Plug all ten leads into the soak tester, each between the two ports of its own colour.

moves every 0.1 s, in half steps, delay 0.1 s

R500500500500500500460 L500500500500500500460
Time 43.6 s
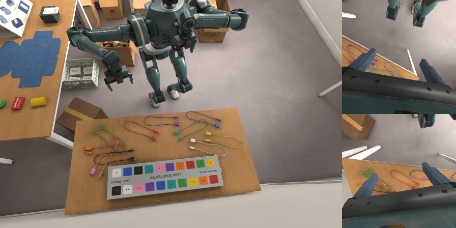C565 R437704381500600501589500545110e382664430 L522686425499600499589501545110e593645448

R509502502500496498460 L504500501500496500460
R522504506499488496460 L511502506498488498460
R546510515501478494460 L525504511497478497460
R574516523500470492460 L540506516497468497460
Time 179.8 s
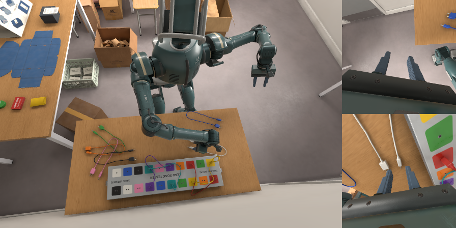C565 R543747306476597505478500402033e483680313 L635699384525593472407531519042e640679465

R492530502505500523500
R490534500506500529500
R490538502507500533500
R493538504507500533500
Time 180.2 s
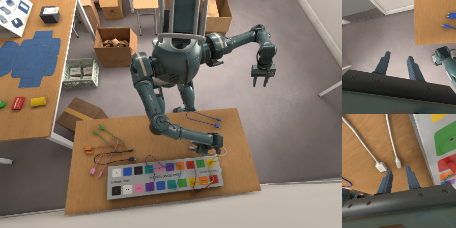C565 R541754306458590509478500402033e492684316 L635699384525593472407531519042e640679465

R497534503505500525500
R498526500504500518500
R498516500502500510500
R500510500
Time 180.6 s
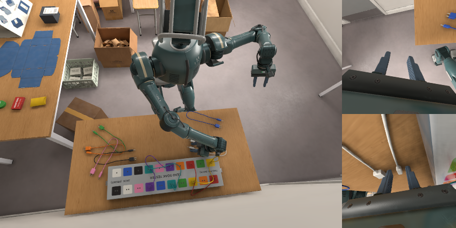C565 R541761307443581513478500402032e504691323 L636699384525593472407531519042e640679465

hold
hold
R500506500500500498468
hold
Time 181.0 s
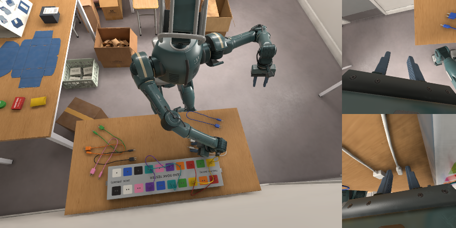C565 R541761307442581513478500402033e506692324 L635699384525593472407531519042e640679465

hold
hold
hold
hold
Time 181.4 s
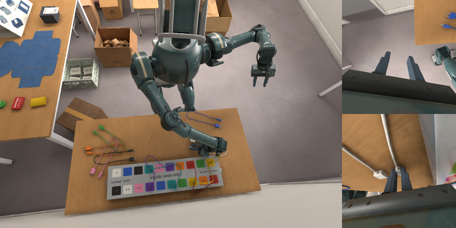C565 R541761307443581513478500402011e506692324 L636699384525593472407531519042e640679465

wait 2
R498490498
R493470497
R475444497495500495500e456440467
R451432498490502490500e414424451
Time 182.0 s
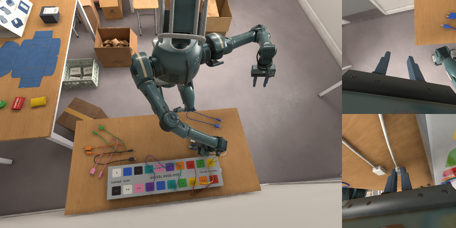C565 R540756306443581512478500402011e504690322 L636700383525593472407531519042e640679465

R426446500486504483500e376440447
R412466499483506477500e356458457
R402480499480508476500e349462473
R398490500480508476500e348472490
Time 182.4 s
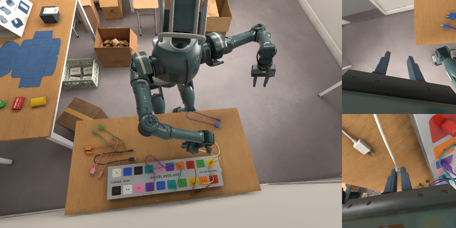C565 R523746306456589504475491404011e480677312 L635700383525593472407531519042e640678466

R398496500482508473500e348478506
R397496498482508473500
R395496498482508475500
R398496500482508475500
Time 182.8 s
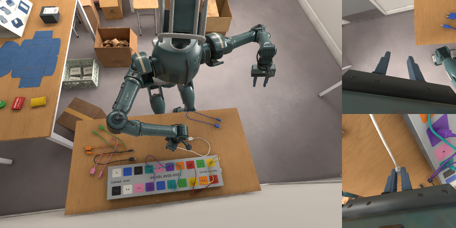C565 R500745306474596492466484407011e447671313 L635699383525593472407531519042e640679465

R398498500482508473500
R396498500482508473500
R394496500484508473500
R396496500484508475500
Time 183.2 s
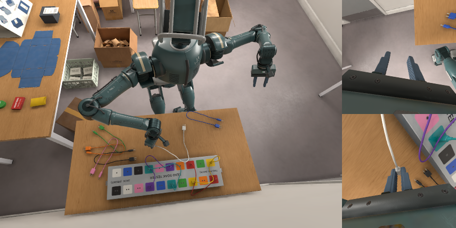C565 R478744306494598480457480412011e414674330 L635699383525593472407531519042e640679465

R396498500484508475500
R394498500486508472500
R394498500486508472500e444542676
R392498501486508472500
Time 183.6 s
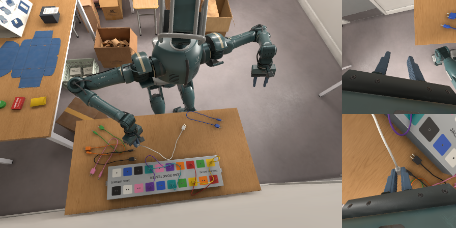C565 R456743306513594469448480417011e391681363 L636700384525593472407531519042e640679466

R395496498487506470500
R396494494487506470500
R400492483488506472500e509530580
R408488471488506472500e511536541
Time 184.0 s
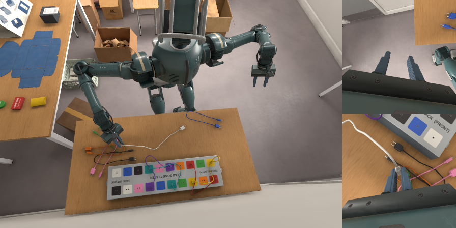C565 R434742305531585459439485422011e388688395 L636699384525593472407531519042e640679465

R440480450487506470500
R478472427487506470500
R517472417489504470500
R542476417489504470500e499510437
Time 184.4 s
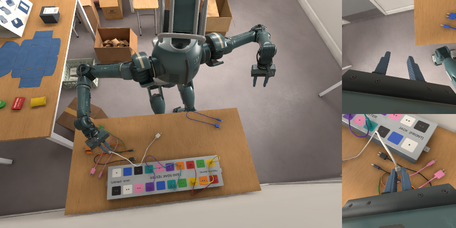C565 R423737292547572450433492426011e389694396 L635699384525593472407531519042e640679465

R544496427491504475500e501510440
R533518444492502483500e504508450
R520526467496502491500
R507522486
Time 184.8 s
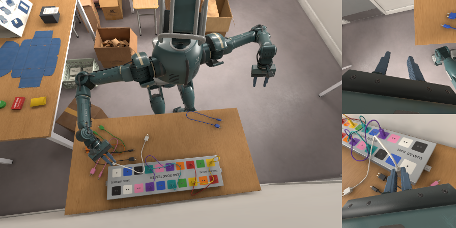C565 R431738278557560445431499428011e389696383 L636699383525593472407531519042e640679465

R501514496
hold
hold
hold
R502500483502498500500
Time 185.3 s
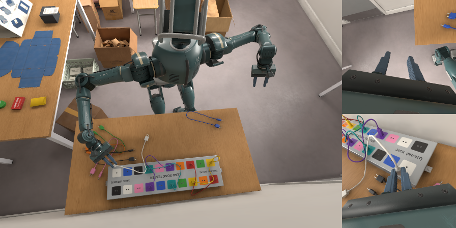C565 R432741277557560444430500428011e389696381 L635700384525593472407531519042e640679465

R505500466
R508502461e502466451
R505504468e502466461
R504506479e502478473
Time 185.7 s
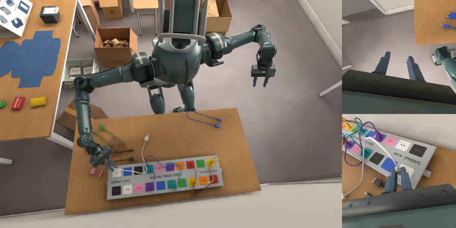C565 R432741272558560445431501428011e389692374 L635700383525593472407531519042e640679465

R502508489e502486481
R501510496
R500510498
R500510500
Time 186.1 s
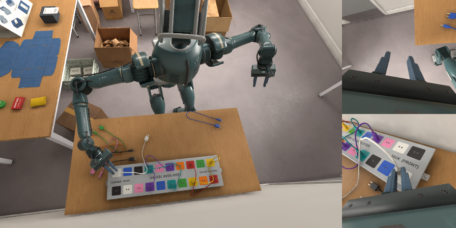C565 R433743268558561445431501428011e390688369 L636699384525593472407531519042e640679465

R502512500e501492494
R502514500e501486487
R500518500e502492489
R500520500
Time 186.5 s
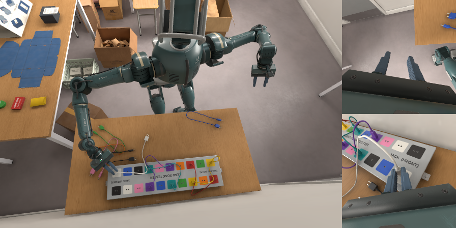C565 R433744268558560445431500428011e390687368 L636699384525593472407531519042e640679465

hold
hold
R500508500
R500494502e498488500
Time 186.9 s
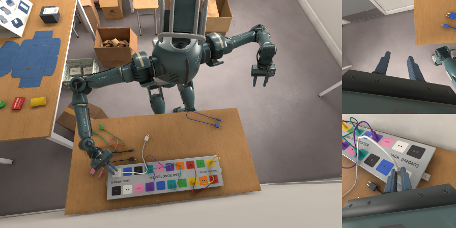C565 R433744268558559444431500428011e390687368 L636700384525593472407531519042e640679465

R503476505e497490507
R501472512
R496478528
R495486542
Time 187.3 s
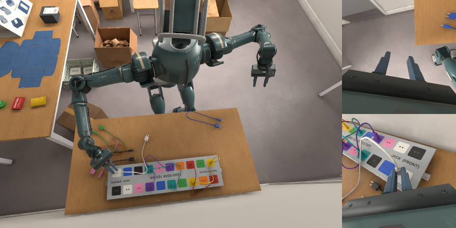C565 R433742269558561445431500428011e389686370 L636699384525593472407531519042e640679465

R495496536
R498504521
R500506508
hold
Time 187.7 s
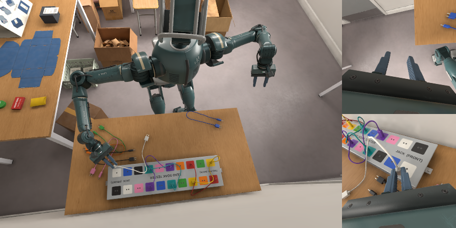C565 R432740276558560445431500428011e388687378 L636699384525593472407531519042e640679465

hold
R499502486
R500502469
R501504465
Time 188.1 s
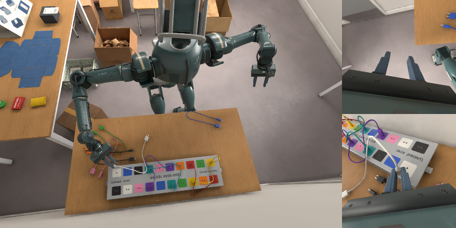C565 R432740276558560445431500428011e388687377 L635699384525593472407531519042e640679465

R501506469
R502508479
R501508487
R499510496
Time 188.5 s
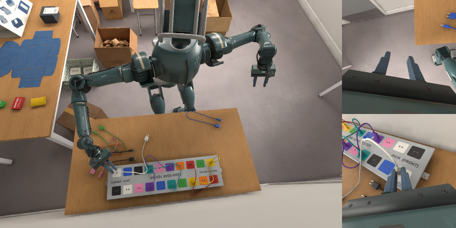C565 R432742269558561445431500428011e389685370 L636699384525593472407531519042e640679465

R500510498
R500512500
R502512500
R500514500
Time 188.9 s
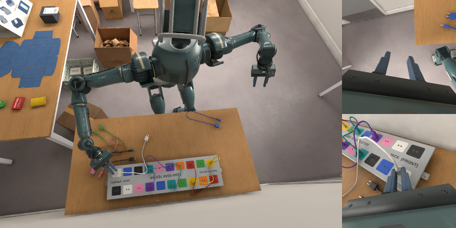C565 R432744268558561445431500428011e390685368 L636699384525593472407531519042e640679465

R500520502
R498516502e500490492
Re501494496
hold
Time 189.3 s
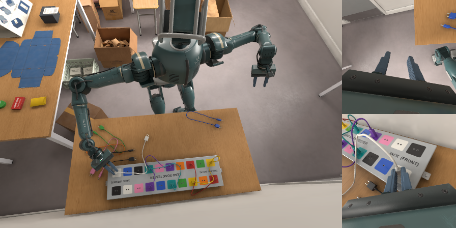C565 R433746268558560444431500428011e390684367 L636700384525593472407531519042e640679465

hold
R498518502
R498528502
R498530502
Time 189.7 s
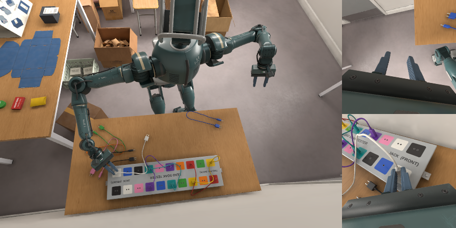C565 R433747268558560444431500428011e390684367 L636700384525593472407531519042e640679465

R498528502e502490483
Re503490487
hold
hold
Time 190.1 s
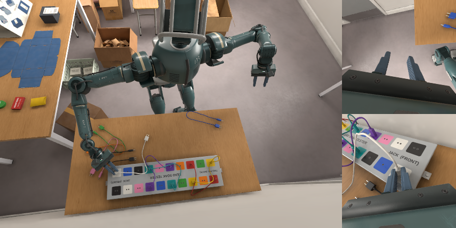C565 R432748268558558444431500428011e390683366 L636700384525593471407531519042e640679465

R500526502
R500516502
R500506502
R500500502
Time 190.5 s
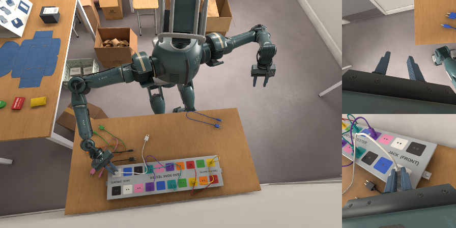C565 R432748268558559444431500428011e390683366 L636700384525593472407531519042e640679465

R498496502
hold
R498494502
hold
hold
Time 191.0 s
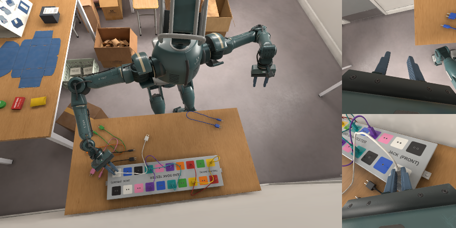C565 R433748268557561445431500428011e390683366 L636699383525593472407531519042e640679465

R498494502500500500514
hold
hold
hold
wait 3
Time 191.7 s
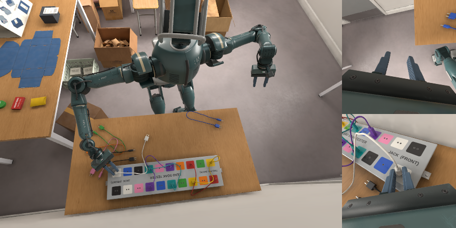C565 R433747268557561445431500428017e390683366 L635699383525593472407531519042e640679465

hold
R498498502
R493492508
R483484516
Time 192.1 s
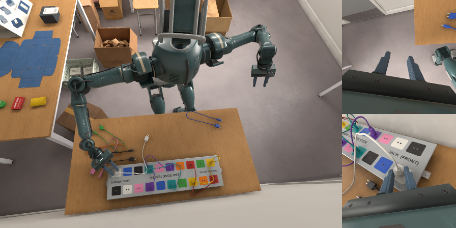C565 R432747269557561445431500428025e390683367 L636700384525593472407531519042e640679465

R471472527
R465462536504500499517
R463458539512504499500
R470460543521508502500
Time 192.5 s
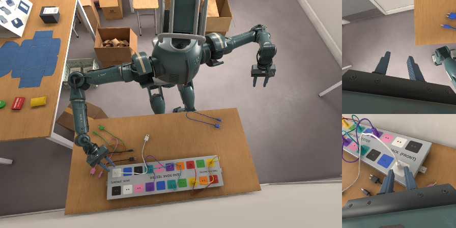C565 R427741274557561446431501428025e388683375 L635699384525593472407531519042e640679465

R484460548529512502500
R507464550533516501500e496482529
R529474547535518503500e496486519
R544484544533518503500e502482508
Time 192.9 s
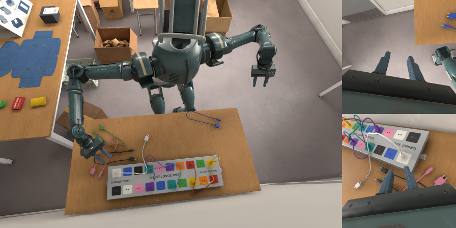C565 R424732284552572454425514436032e387679383 L635699384525593472407531519042e640679465

R552492540533518503500
R556496539533520503500
R556500539532520505500
R557504539532520507500
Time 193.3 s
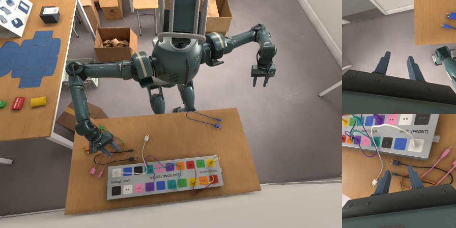C565 R434730293545583467416526452042e387675383 L636700384525593472407531519042e640678466

R556506539532522507500
R556506539530522508500
R556508539530524508500
R556510539528524508500
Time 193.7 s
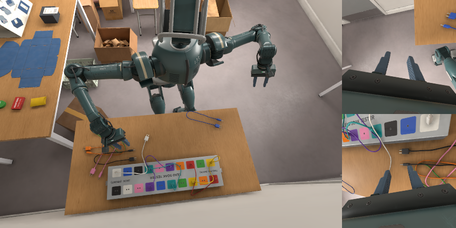C565 R446731302535592481408529472042e388674376 L635700384525593472407531519042e640678466

R555512537529524510500
R555516537529522512500
R555522537527522513500
R550530534526524515500
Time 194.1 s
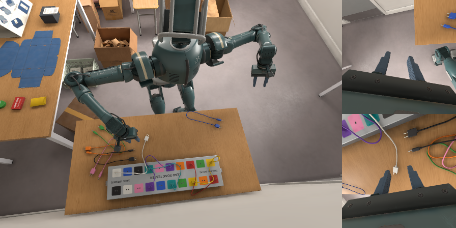C565 R458733311525597497403525494042e391676365 L635699384525593472407531519042e640678466

R546538531526526515500
R536544525526524515500
R524546517524524517500
R514540509520522516500
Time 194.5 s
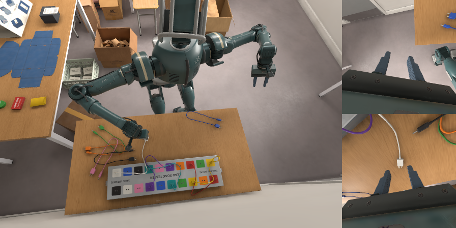C565 R468741317514598512402512516042e397681351 L636699384525593472407531519042e640678466

R507528505515516511500
R502514502510510508500
R500506500
hold
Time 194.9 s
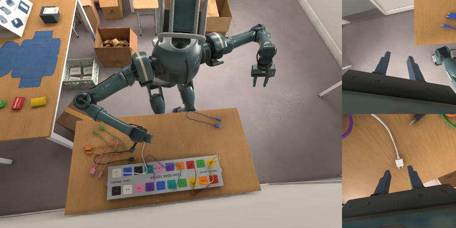C565 R470747319507597523404500529042e401685343 L635699384525593472407531519042e640678466

hold
hold
R500506502507500496500
R501516506515500495500
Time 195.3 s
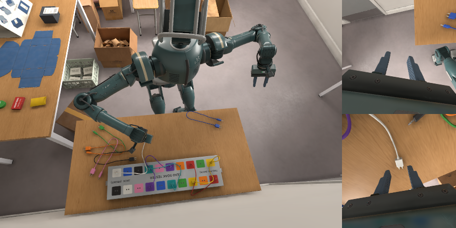C565 R470748319507597523404500529042e402685343 L636700384525593472407531519042e640678466

R502528510523500493500
R503534512529498492500
R502538510533498491500
R502538508530500489500
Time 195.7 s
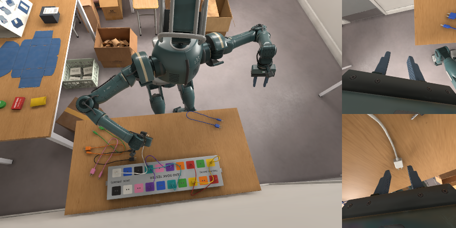C565 R470753321511592538404500529042e403687341 L636699384525593472407531519042e640678466

R501532506525500491500
R499524504517500494500
R500516500510500498500
R500510500
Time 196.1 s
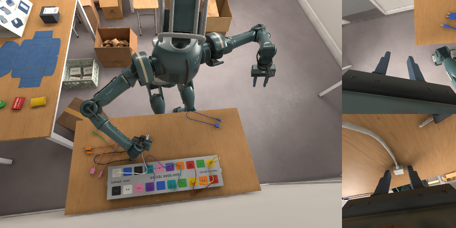C565 R470760322517581556404500529042e407692338 L636699384525593472407531519042e640678466

hold
R500508500498500500460
R500508500498500500460
R500508500498500500460
hold
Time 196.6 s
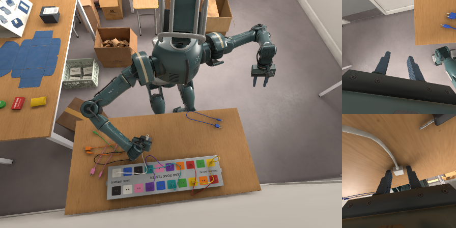C565 R470760322517581556404500528032e407692338 L636700384525593472407531519042e640678466

hold
R502508502500500500500
hold
hold
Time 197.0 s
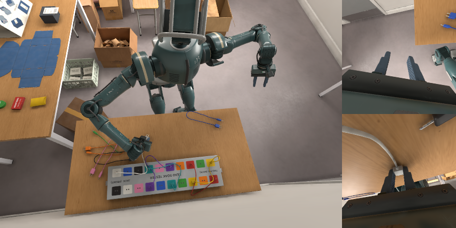C565 R470760322517581557404500528021e407692337 L636700384525593472407531519042e640678466

R500498502
R500484500498500500500
R499460494492498500500
R497442488484498499500
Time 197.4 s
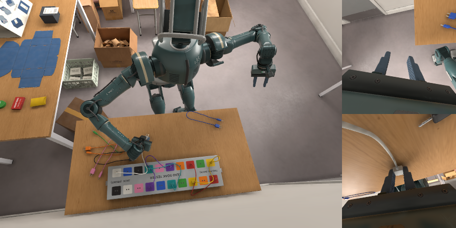C565 R470758322517581556404500528021e407692338 L636700383525593472407531519042e640678466

R493440479475498499500
R489444470469496499500
R487450460465494499500
R486454454465494499500
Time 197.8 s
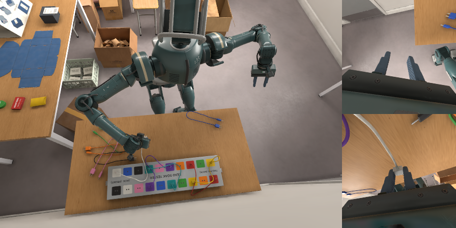C565 R468745316516591539403507525021e403686342 L636699384525593472407531519042e640678466

R484460452465494499500
R483462448465494499500
R482466447463494500500
R482468447464494502500
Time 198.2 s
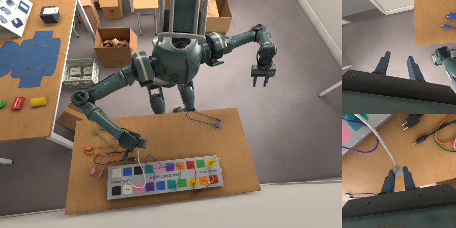C565 R465738307516597517403512519021e400682346 L635699384525593472407531519042e640678466

R482472445465494501500
R481474443465494501500
R481476443464496504500
R481478441464496504500
